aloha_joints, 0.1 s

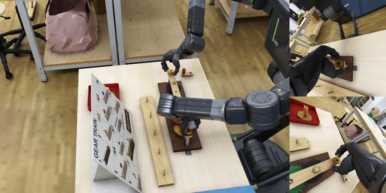R joints 103 29 -123 107 61 -84 132, 481 -183 108, -1 0 -100, 67 -74 0, 36, tips 15 21 124, 23 72 125, 7 72 125, -10 41 61, -22 39 56. L joints 89 29 -106 61 129 -92 -120, 480 188 106, 0 1 -100, 85 53 1, 36, tips 15 -21 124, 24 -71 125, 7 -73 125, -10 -40 62, -22 -40 56. Torso joints 305. Base. Camera 739 968 1084, -8 -71 -70, -99 13 -2
[1.557, 0.500, -1.850, 1.059, 2.244, -1.609, -2.099, 0.37, 0.015, -0.021, 0.124, 0.024, -0.071, 0.125, 0.007, -0.073, 0.125, -0.010, -0.040, 0.062, -0.022, -0.040, 0.056, 1.798, 0.501, -2.150, 1.870, 1.073, -1.468, 2.312, 0.38, 0.015, 0.021, 0.124, 0.023, 0.072, 0.125, 0.007, 0.072, 0.125, -0.010, 0.041, 0.061, -0.022, 0.039, 0.056, 0.305, 0.000, 0.000, 0.000]

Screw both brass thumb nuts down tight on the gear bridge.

[1.570, 0.685, -1.847, 1.271, 2.306, -1.265, -1.650, 0.37, 0.015, -0.021, 0.124, 0.024, -0.072, 0.125, 0.007, -0.072, 0.125, -0.010, -0.040, 0.063, -0.021, -0.039, 0.059, 1.825, 0.678, -2.189, 1.996, 0.833, -1.168, 1.884, 0.37, 0.015, 0.020, 0.124, 0.023, 0.072, 0.125, 0.007, 0.073, 0.125, -0.010, 0.041, 0.065, -0.021, 0.039, 0.059, 0.304, 0.000, 0.000, 0.000]
